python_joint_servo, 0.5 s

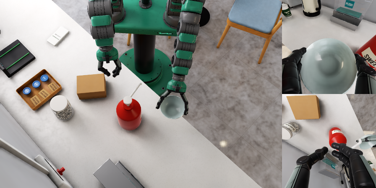R joints -8 10 0 8 2 33 -92, 690 -109 1224, 28 7 -96, -20 98 2, 8, tips 0 -11 145, 12 14 146, -12 14 146. L joints -3 7 5 27 0 1 78, 768 189 1044, 76 -10 -64, -13 -99 0, 123, tips 0 73 146, 12 -64 147, -12 -71 147. Camera 1332 80 2393, -42 -3 -91, -8 100 0
right.servo_j([-0.143, 0.178, -0.001, 0.145, 0.034, 0.580, -1.612])
right.gripper.move(0.008)
right.move_thumb(0.000, -0.011, 0.145)
right.move_index(0.012, 0.014, 0.146)
right.move_middle(-0.012, 0.014, 0.146)
left.servo_j([-0.050, 0.114, 0.089, 0.468, -0.006, 0.019, 1.356])
left.gripper.move(0.123)
left.move_thumb(0.000, 0.073, 0.146)
left.move_index(0.012, -0.064, 0.147)
left.move_middle(-0.012, -0.071, 0.147)

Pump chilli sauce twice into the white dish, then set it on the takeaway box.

right.servo_j([-0.180, 0.225, -0.013, 0.105, 0.067, 0.533, -1.652])
right.gripper.move(0.000)
right.move_thumb(0.000, -0.006, 0.145)
right.move_index(0.012, 0.007, 0.146)
right.move_middle(-0.012, 0.007, 0.146)
left.servo_j([-0.106, 0.032, 0.103, 0.535, -0.011, 0.018, 1.306])
left.gripper.move(0.108)
left.move_thumb(0.000, 0.057, 0.150)
left.move_index(0.012, -0.049, 0.150)
left.move_middle(-0.012, -0.059, 0.151)
